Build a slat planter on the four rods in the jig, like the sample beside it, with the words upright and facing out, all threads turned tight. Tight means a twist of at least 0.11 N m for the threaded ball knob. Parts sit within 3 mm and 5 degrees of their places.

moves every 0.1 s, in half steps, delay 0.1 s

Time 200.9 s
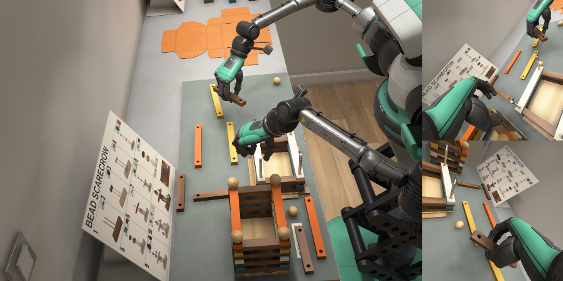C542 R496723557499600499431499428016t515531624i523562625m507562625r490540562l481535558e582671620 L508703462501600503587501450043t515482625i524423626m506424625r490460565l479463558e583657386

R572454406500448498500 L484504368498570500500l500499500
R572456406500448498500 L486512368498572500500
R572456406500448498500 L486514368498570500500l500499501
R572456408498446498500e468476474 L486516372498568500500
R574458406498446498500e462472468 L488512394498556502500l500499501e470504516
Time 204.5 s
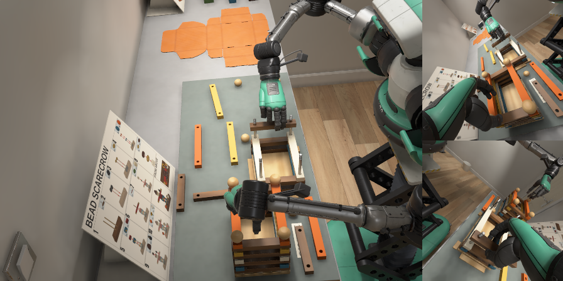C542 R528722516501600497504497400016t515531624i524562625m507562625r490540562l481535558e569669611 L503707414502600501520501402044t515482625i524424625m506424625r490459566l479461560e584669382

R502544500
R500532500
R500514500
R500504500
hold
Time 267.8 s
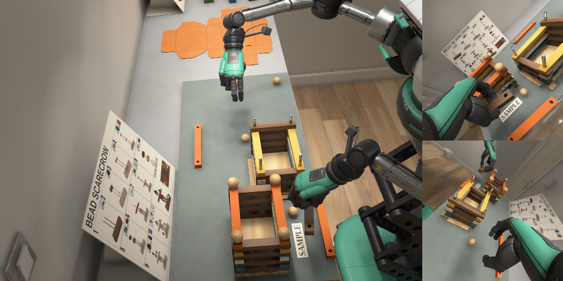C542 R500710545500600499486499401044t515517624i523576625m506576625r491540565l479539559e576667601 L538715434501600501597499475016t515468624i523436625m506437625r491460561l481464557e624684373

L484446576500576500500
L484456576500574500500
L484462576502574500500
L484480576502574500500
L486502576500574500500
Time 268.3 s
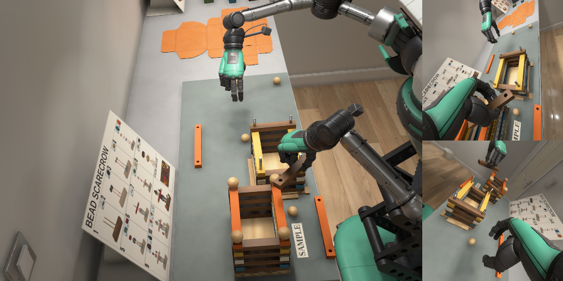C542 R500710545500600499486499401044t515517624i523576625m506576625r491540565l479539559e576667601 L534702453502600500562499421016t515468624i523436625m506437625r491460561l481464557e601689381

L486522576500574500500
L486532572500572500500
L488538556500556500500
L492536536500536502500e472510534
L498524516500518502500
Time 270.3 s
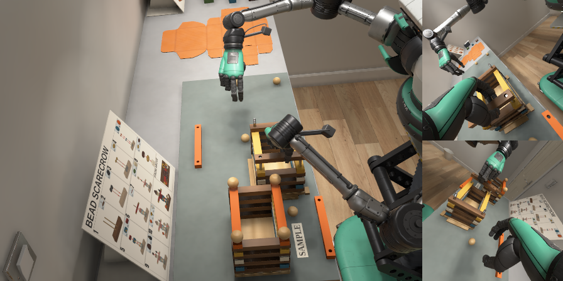C542 R500710545500600498486498401044t515517624i523576625m506576625r491540565l479539559e576667601 L529715473502600506498506400016t515468624i523436625m506437625r491460561l481464557e583699397

L502506500
L502504498
L502504498
hold
L500502500
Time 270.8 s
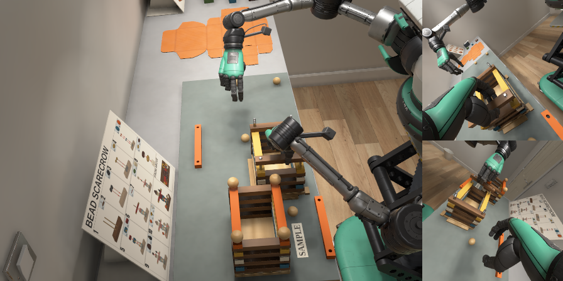C542 R500710545500600498486498401044t515517624i523576625m506576625r491540565l479539559e576667601 L530717473502600506498506400016t515468624i523436625m506437625r491460561l481464557e584700397

hold
hold
L500506502498500498500
L500514502494500498500
L500522502
L500524502
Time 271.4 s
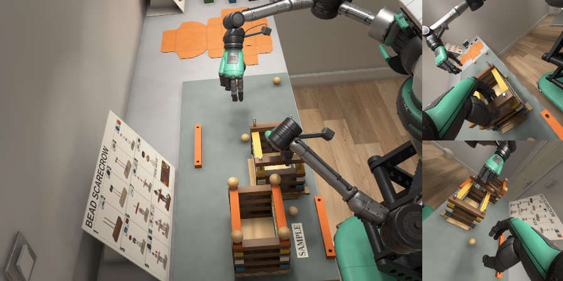C542 R500710545500600498486498401044t515517624i523576625m506576625r491540565l479539559e576667601 L530719473503600504498504400016t515468624i523436625m506437625r491460561l481464557e584700397

L500524500
L500518500
L502510500
hold
hold
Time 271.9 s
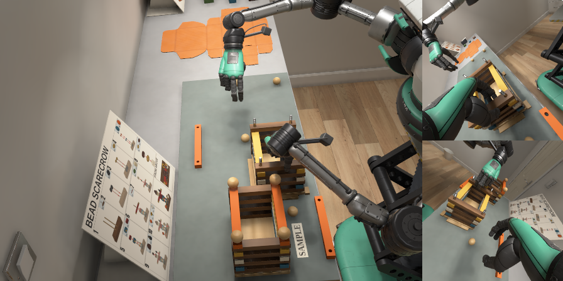C542 R500710545500600498486499401044t515517624i523576625m506576625r491540565l479539559e576667601 L529724473503600503498503400016t515468624i523436625m506437625r491460561l481464557e584702397

hold
R482514492500520500500 L500500500t501488496i499506498m500506497l499500500
R462530486500540500500 L500498500t501500500i500501500m500501500l500500501
R444546478500558500500 Lt500501500i500499500m500499500l501500500
R434552474500570500500 L500492498t500501500i500498500m500498500l501500500
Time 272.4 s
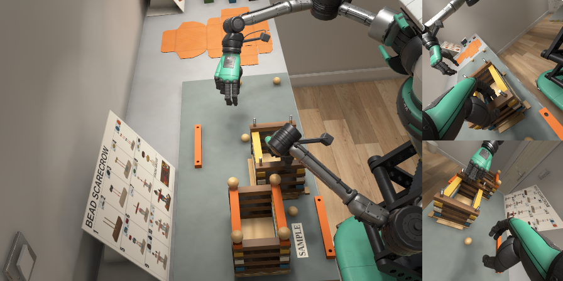C542 R495714543500600498468499405044t515517624i523576625m506576625r491540565l479539559e576667600 L530723474503600503498503400019t515470624i523435625m506436625r490460560l480464557e584702397

R430554470500576500500e482488470 L500470498t500501500i500498500m500498500
R428554470500578502500e476478456 L502444494500506500500t500502500i500497500m500497500
R426554472500578504500 L514426478500530500500t500510500i500491500m500492500r500500502l500499501
R428558472500578502500 L526426458498554500500t500511500i501490500m500490500l500499500
R428556472500578502500e460508420 L532448448498566500500t500509500i501494500r500501503l500499500
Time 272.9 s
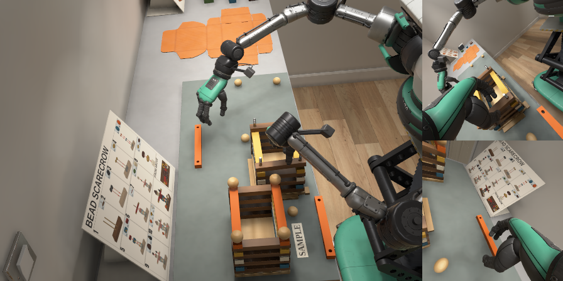C542 R475730535501600498413499450044t515517624i523576625m506576625r491540565l479539559e568665587 L532710469503600502479503402036t515478624i523426625m506428625r491460562l480464558e582697399

R428552470502576502500e458530412 L534478444498568500500r500500502l500499500e490482504
R440544476502562502500e466540420 L534514444498568500500r500500502e502480490
R454530480500546504500 L534540444498568500500r500500502e512474480
R476516490500526504500 L534564444498568500500l500499501e516476476
L536574446498568500500r499500502e518476476
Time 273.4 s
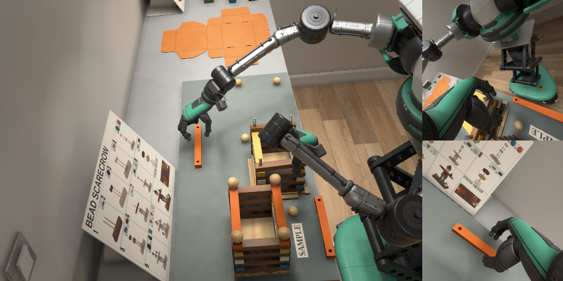C542 R462739530499600498400499493044t515517624i523576625m506576625r491540565l479539559e562671571 L540713457503600500433502426043t515482624i524424625m506424625r491460565l479463558e582692397

L536578446498568500500i500499500e518480478
L534578446500568500500l500499501e516476480
L534580444500568500500e516476482
L532576446500566500500e514476484
R500498500500502500500 L526560456500556500500e512480488
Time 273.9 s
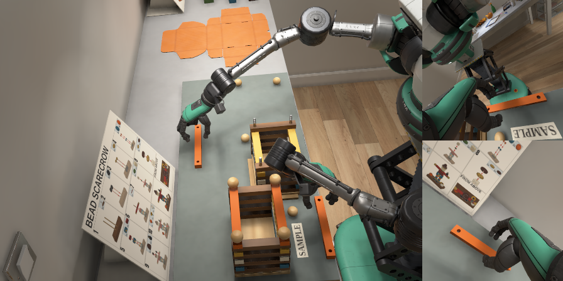C542 R462740530499600498400499495044t515517624i523576625m506576625r491540565l479539559e561672569 L549733442501600498403501477043t515482624i524424625m506424625r490460566l479461559e586687391

L520546468500540500500e508486492
L510522484500522500500
L506508494
hold
R500498500 L500500500
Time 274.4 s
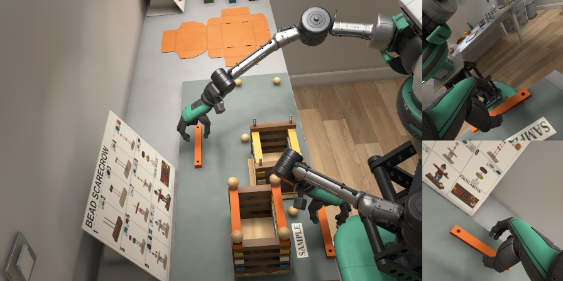C542 R462740530499600498400499496044t515517624i523576625m506576625r491540565l479539559e561672569 L552741437501600498400501502043t515482624i524423625m506424625r490460566l479461559e588684390

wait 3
R502498500
hold
R500498502
hold
hold
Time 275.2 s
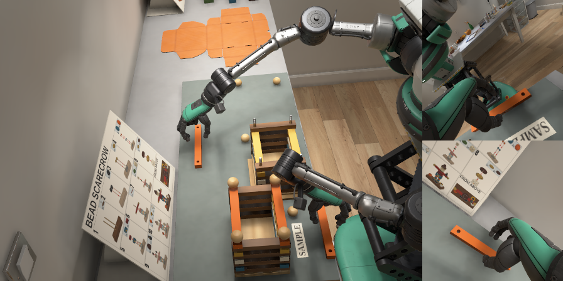C542 R462739530499600498400499496044t515517624i523576625m506576625r491540565l479539559e561671569 L552741437501600498400501501043t515482624i524423625m506424625r490460566l479461559e588684390

R502514500t500505500i500496500m500495500
R502530500
R502538500t500505500i500496500e496530502
R498532500t500504500i500496500m500495500
R498526502t500504500
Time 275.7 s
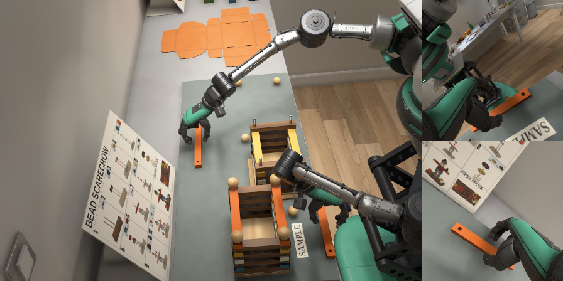C542 R462744530499600498400499496035t515522624i523572625m506571625r491540565l479539559e561674569 L552741437501600498400501501043t515482624i524423625m506424625r490460566l479461559e588684390

R500518500t500504500i500496500m500495500
R502510498t500504500i500497500m500495500
Rt500504500i500496500m500495500
Rt500504500i500497500m500495500
Rt500504500i500496500m500495500
